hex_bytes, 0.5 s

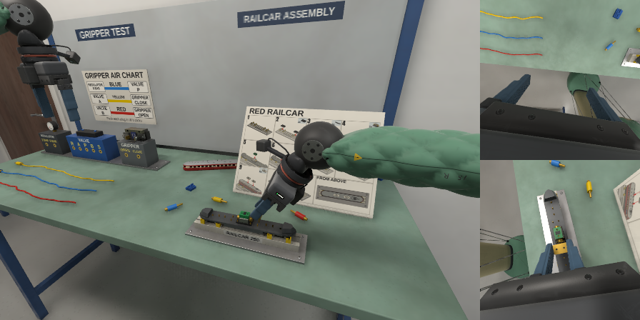R 35 316 431, -51 83 23, 36 -3 93, 26. L -460 107 564, 0 100 0, 89 0 -45, 110. Base. Camera 405, -1 40 92, 100 3 0

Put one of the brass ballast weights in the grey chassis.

7D37F484A800800800DA67FB8087FB800800800000800800800
